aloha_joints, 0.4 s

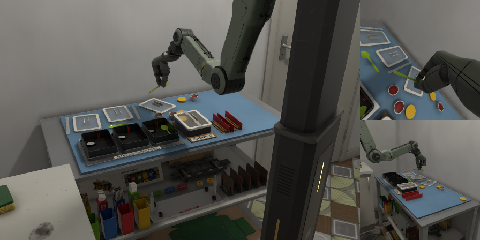R joints 25 13 95 10 -73 -17, 630 -194 1001, 0 -1 -100, 99 -13 0, 0, tips 19 44 149, 22 65 151, 8 53 87, -13 48 77. Torso joints 831. Base. Camera -414 986 1599, 55 -70 -45, -78 -62 1
[0.431, 0.234, 1.658, 0.181, -1.267, -0.297, 0.00, 0.019, 0.044, 0.149, 0.022, 0.065, 0.151, 0.008, 0.053, 0.087, -0.013, 0.048, 0.077, 0.831, 0.000, 0.000, 0.000]

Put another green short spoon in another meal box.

[0.263, 0.169, 1.699, 0.171, -1.246, -0.279, 0.00, 0.020, 0.048, 0.148, 0.022, 0.062, 0.150, 0.008, 0.053, 0.086, -0.013, 0.048, 0.077, 0.831, 0.000, 0.000, 0.000]
